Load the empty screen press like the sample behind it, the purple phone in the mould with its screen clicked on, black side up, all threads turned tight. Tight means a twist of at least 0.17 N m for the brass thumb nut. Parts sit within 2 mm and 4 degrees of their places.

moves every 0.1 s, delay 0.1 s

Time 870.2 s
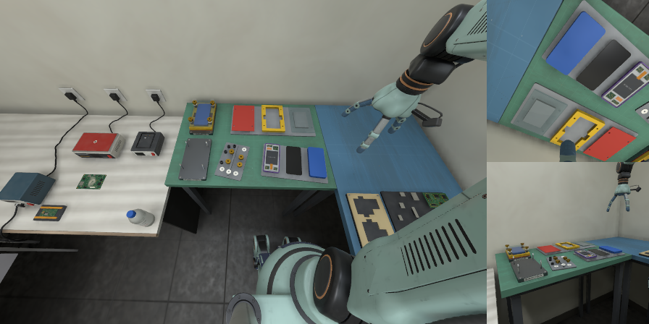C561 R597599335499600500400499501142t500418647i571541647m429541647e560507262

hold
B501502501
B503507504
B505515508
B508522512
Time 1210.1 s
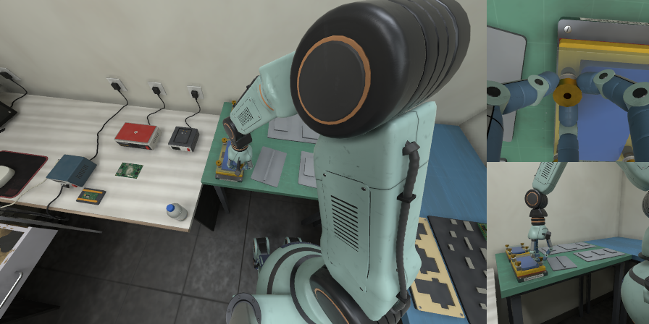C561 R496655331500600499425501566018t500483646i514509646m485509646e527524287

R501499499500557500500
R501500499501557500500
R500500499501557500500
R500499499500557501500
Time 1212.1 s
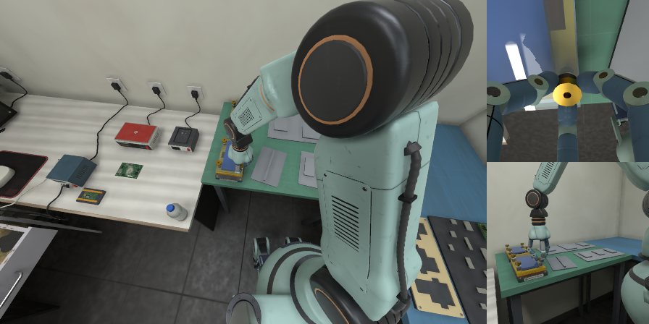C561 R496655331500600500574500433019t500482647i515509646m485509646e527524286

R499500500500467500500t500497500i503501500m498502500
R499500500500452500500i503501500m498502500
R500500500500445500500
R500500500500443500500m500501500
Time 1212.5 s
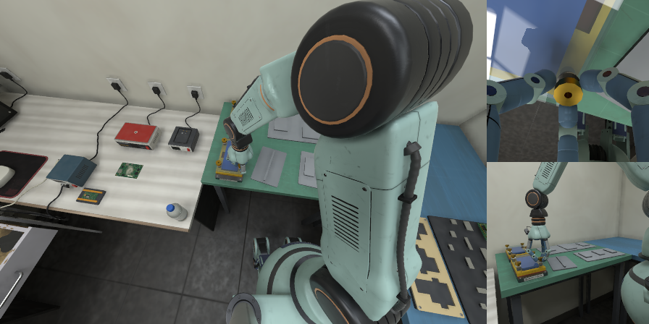C561 R496655331500600500600500491025t500479647i518510646m483510646e527524286

R500500500500443500500t500499500m499500500
R500500500500443500500i501500500
R500500500500443500500
R500500500500443500500
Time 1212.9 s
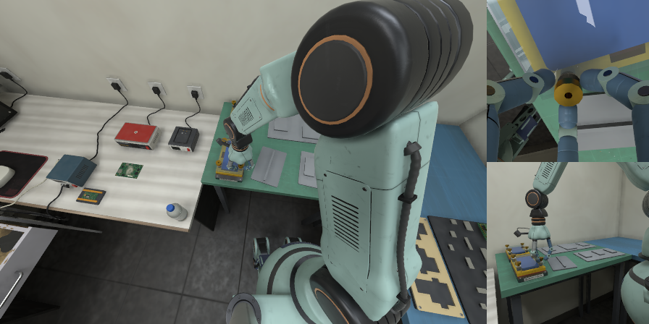C561 R496655331500600500579500562026t500479647i518510646m482510646e527524286

R500500500500443500500
R500500500500442500500m499501501
R500500500500443500500
R500500500500444500500
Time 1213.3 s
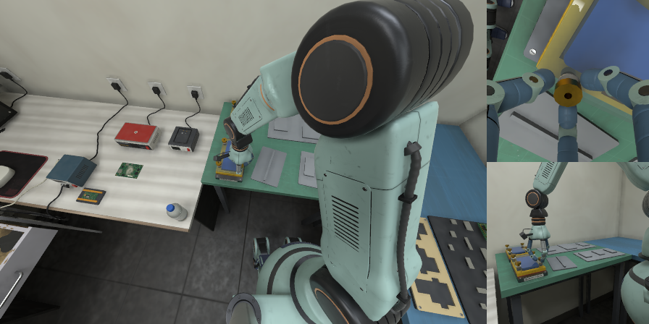C561 R496655331499600500493500600027t500479647i519510646m481511647e527524286

R500500500500443499500i500501500
R500500500500442499500
R500500500500443500500
R500500500500444500500
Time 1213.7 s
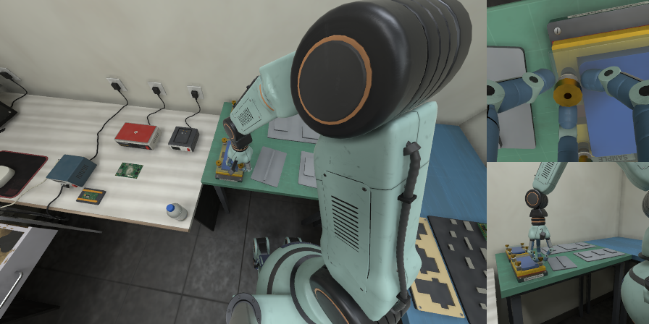C561 R496655331500600500427500568028t500478647i519511646m481511647e527524286

R500500500500442500500
R500500500500442500500
R500500500500443500500
R500500500500443500500
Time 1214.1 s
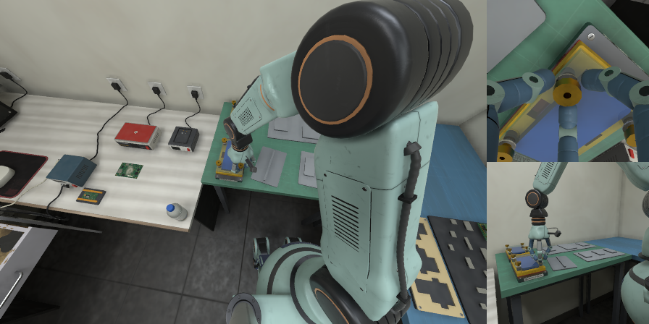C561 R496655331500600500402499478028t500478647i519511646m481511647e527524286

R500500500500443500500
R500500500500443500500
R500500500500444500500
R500500500500445500500
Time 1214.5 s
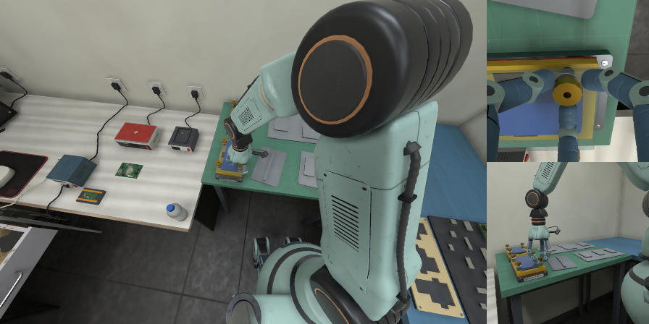C561 R496655331499600499443499418028t500478647i519511646m481511647e527524286

R500500500500458500500
R500500500501475500500t500506500i496498501m505497500
R500500500501488500500
Rt500506500i496497500m505497500
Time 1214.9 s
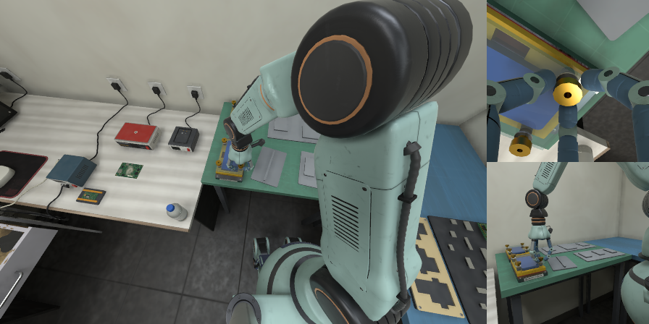C561 R496655331500600500493500400024t500481647i517511647m482510647e527524286

Rt500500499i495496499
Rt500505497i495496497m505497497
Rt500510495i489493494m512493494
Rt500514494i485492492m515491491
Rt500512496i488493494m512493494
R500499499500502500500
R501499499500515500500
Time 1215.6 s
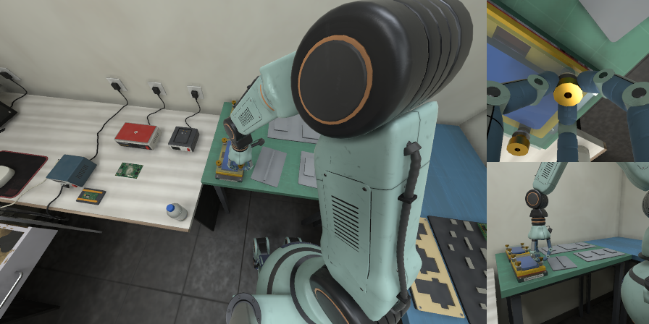C561 R496655331500600500494500400018t500483647i515509647m485508647e527524286

R501500500500529500500t500511495
R500500499499543500500t500512494i487492493m514493493
R500500499499553500500t500513493i485491491m515492491
R500500499500557500500t500514493i484491491m516491491
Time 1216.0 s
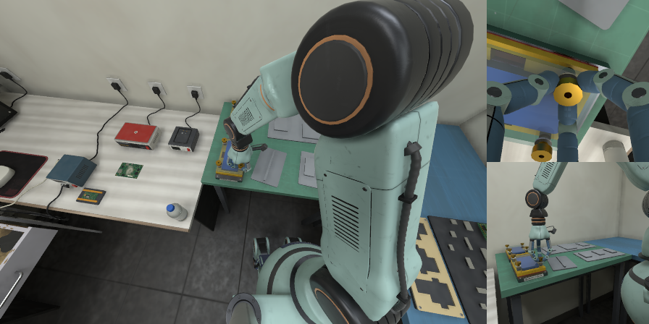C561 R496655331500600500456500410019t500482647i515509647m485508647e527524286

R500499499500558500500t500515493i483491490m516491490
R500499499500557500500t500514493
R500500499500558500500
R500499499500557500500
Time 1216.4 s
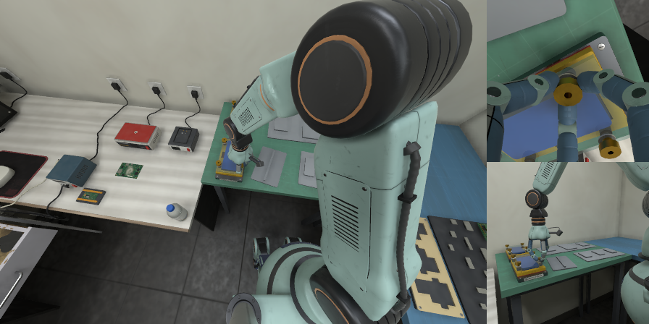C561 R496655331500600500401500485018t500483647i514509647m485508646e527524286

R500499499500557500500
R500499499500557500500i485489491m517491491
R500499499500558501500
R500499500500557501500
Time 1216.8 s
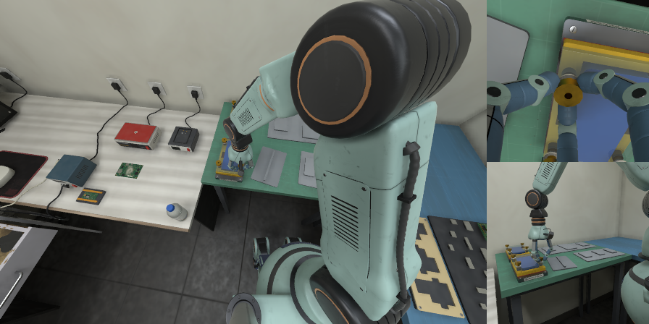C561 R496655331500600500418500557018t500483646i514509647m485508647e527524286

R500499500500558500500
R499499500500557500500
R499499500500557500500
R500499500500557500500
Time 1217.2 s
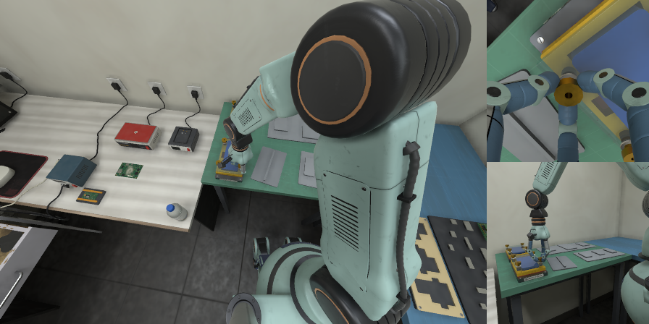C561 R496655331500600499500501600018t500483646i515509647m485509647e527524287

R500499500500557500500
R500499500500557500500
R500499500500557500500
R500499500501557500500i483490490
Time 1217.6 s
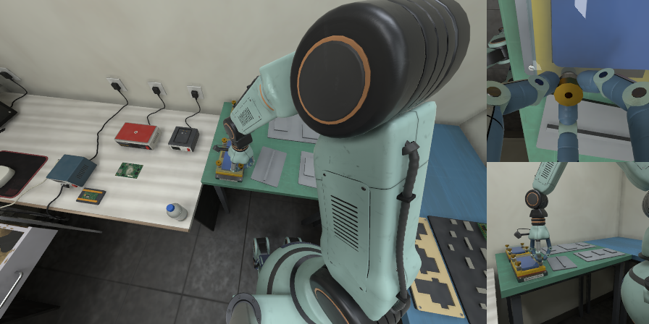C561 R496656331500600499576501565018t500483646i515509647m486509646e527524287

R500499500501557500500
R500499500500558500500
R500499500500557500500
R500499500500557500500
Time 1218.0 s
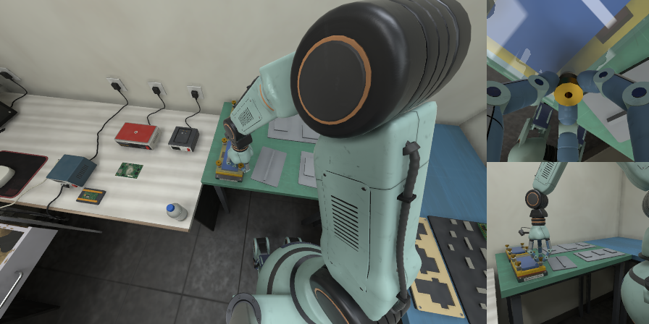C561 R496656331500600499599500485018t500483646i515509647m486508646e527524287

R500499500500553500500
R501499500500534500500
R501499500500512500500
hold
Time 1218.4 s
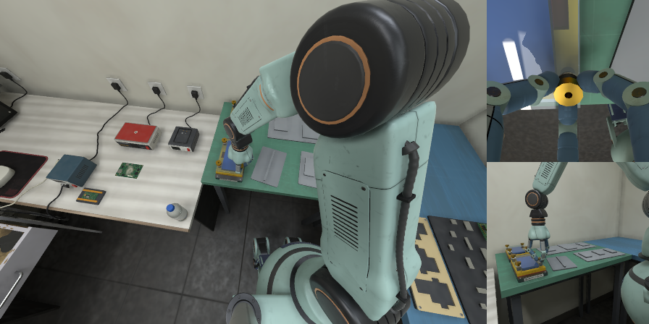C561 R496656331500600499572500430018t500483647i515509647m485508647e527524287

hold
R500499500500493500500t500507497i491495496m508495496
R501499500500483500500t500501500i499500500m501500500
R501499500500466500500t500498500i502501500m498501500
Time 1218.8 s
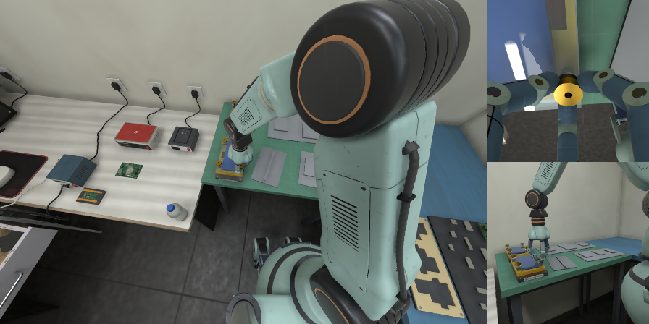C561 R496656331500600499577500436019t500483647i515510647m485508647e527524287

R500500499500450500500t500496500i504501500m497503500
R500500499500442500500
R500500500500441500500
R500500500500440500500
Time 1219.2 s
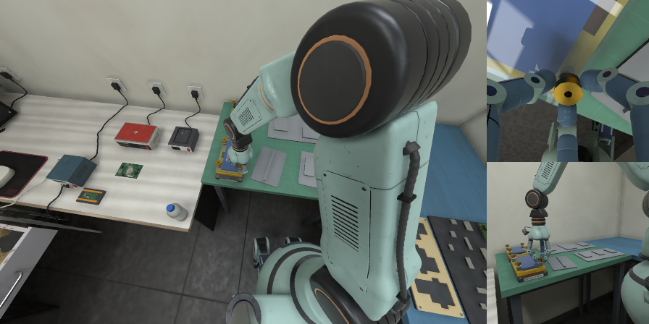C561 R496655331500600499600500504026t500479647i518511647m482510647e527524286

R500500500500440500500
R500500500500441500500
R500500500500441500500
R500500500500442500500
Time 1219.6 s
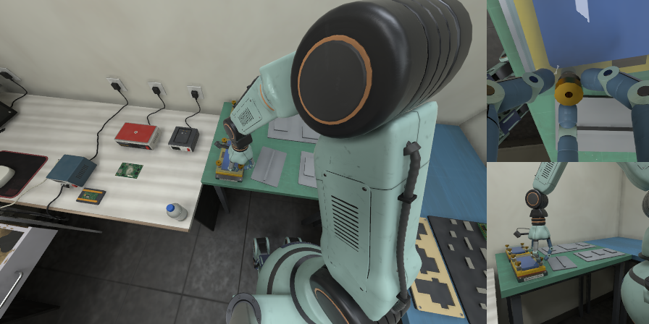C561 R496655331500600500567500574027t500478647i519511647m481511647e527524286

R500500500500440500500
R500500500500440500500
R500500500500441500500
R500500500500441500500
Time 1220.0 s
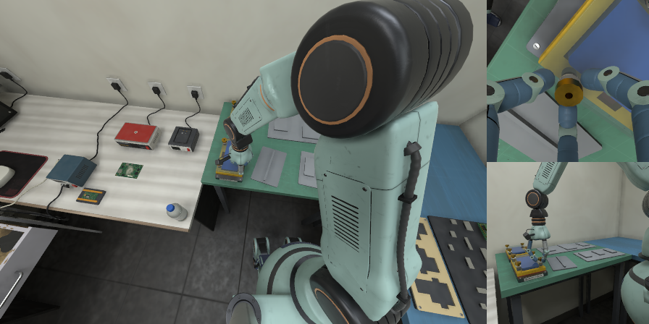C561 R496655331500600500486500599027t500478647i519511647m481511647e527524286

R500500500500441500500
R500500500500441500500
R500500500500443499500
R500500501500458499500
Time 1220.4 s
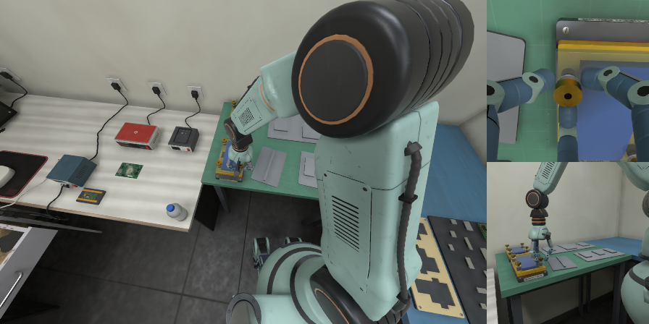C561 R496655331499600500409500542027t500478647i519511647m481511647e527524286

R500500500500474500500t500506500i495497500m505497500
R500500500500488500500
Rt500506500i495497500m505497500
Rt500502499i497499499m503498499
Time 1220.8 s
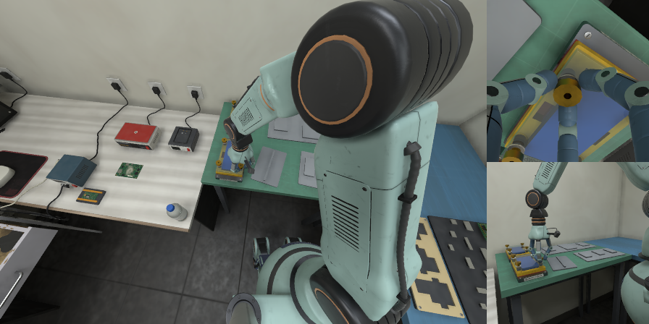C561 R496655331500600500400500509022t500482647i516509647m483510647e527524286

R500500500500500500500t500507496i491495495m509495495
Rt500512494i486492491m515492491
R500500500500503500500t500514493i483490489m518490489
R500500500500515500500
R500499500500529500500i484492491
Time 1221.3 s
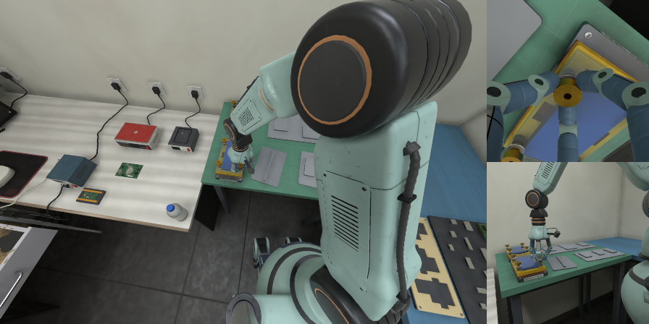C561 R496656331500600500401500511018t500483647i515508646m485509647e527524286

R500499500500543500500i483493491m516489490
R500499500500552500500
R500499500500557500500
R500500500500558500500
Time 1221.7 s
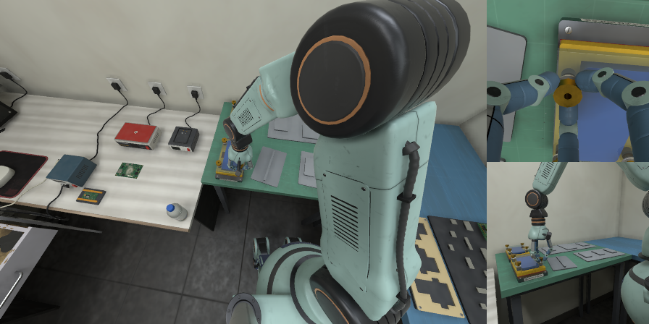C561 R496656331500600499424500564018t500483646i515507646m485509647e527524287

R500499500500557501500
R501499500500557501500
R501499500500558500500
R501499500500557500500
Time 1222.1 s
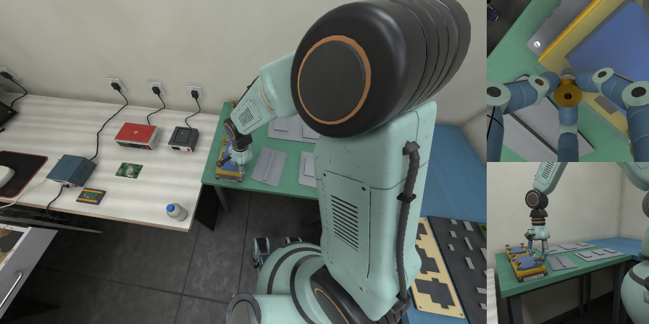C561 R496656331499600499511501599018t500483646i515508646m485509647e527524287

R501500500500558500500
R501499499500557500500
R501499499500558500500i482494491m515488491
R501500499500557500500
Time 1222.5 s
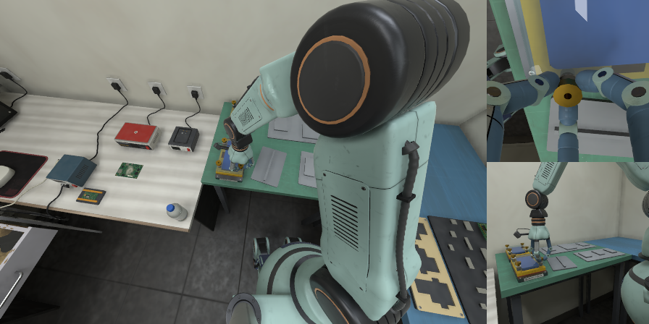C561 R496656331500600500583501556018t500483646i515507646m485509646e527524287

R500499499500558500500
R500499499500557500500
R501500499500558500500
R500500499500554500500
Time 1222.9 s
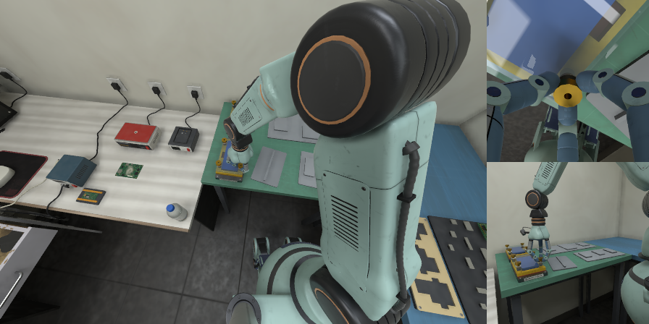C561 R496656331500600500596500474018t500483646i515508646m485509647e527524286

R500499499500534500500
hold
hold
hold
